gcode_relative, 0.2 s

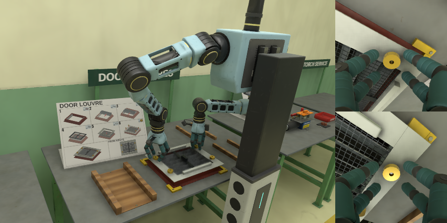R 222 32 61, -7 -4 -100, 53 -85 0, 33, tips 18 -25 131, 19 25 131, -19 24 131, -19 -24 131. L 240 282 61, 3 -8 -100, 89 46 -1, 33, tips 19 24 131, 19 -25 131, -19 -24 131, -19 24 131. Base. Camera -606 924 685, 73 -59 -35, -60 -79 9

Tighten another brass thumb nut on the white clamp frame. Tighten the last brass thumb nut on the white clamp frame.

T1 G91 G1 X1.8 Y-0.9 Z0.3 A0.2 B0.1 C21.0 S33.3
T2 G91 G1 X1.4 Y1.4 Z-0.6 A0.2 B-0.3 C24.9 S33.2
